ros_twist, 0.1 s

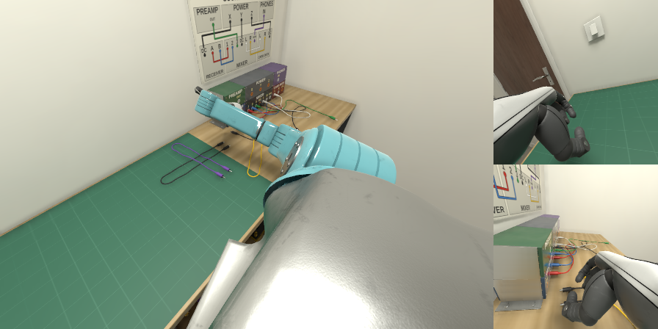R 440 -694 95, 39 -42 -82, -67 -74 5, 12, tips 17 28 107, 17 66 107, 6 43 74. L 525 242 119, 38 -28 -88, -90 -32 -29, 12, tips 17 -28 107, 17 -66 108, 6 -44 74. Base. Head -68 45. Camera 112 -75 510, 26 -66 -71, -93 -37 0

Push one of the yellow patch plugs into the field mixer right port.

right_twist: {linear: {x: -0.145, y: -0.084, z: -0.061}, angular: {x: 0.04, y: -0.08, z: -0.85}}
right_gripper: {position: 0.012}
right_thumb: {thumb_x: 0.000, thumb_y: 0.000, thumb_z: 0.000}
right_index: {index_x: 0.000, index_y: 0.000, index_z: 0.000}
right_middle: {middle_x: 0.000, middle_y: 0.000, middle_z: 0.000}
left_twist: {linear: {x: 0.000, y: 0.000, z: 0.000}, angular: {x: 0.00, y: 0.00, z: 0.00}}
left_gripper: {position: 0.012}
left_thumb: {thumb_x: 0.000, thumb_y: 0.000, thumb_z: 0.000}
left_index: {index_x: 0.000, index_y: 0.000, index_z: 0.000}
left_middle: {middle_x: 0.000, middle_y: 0.000, middle_z: 0.000}
cmd_vel: {linear: {x: 0.000, y: 0.000}, angular: {z: 0.00}}
head: {pan: 0.00, tilt: 0.00}
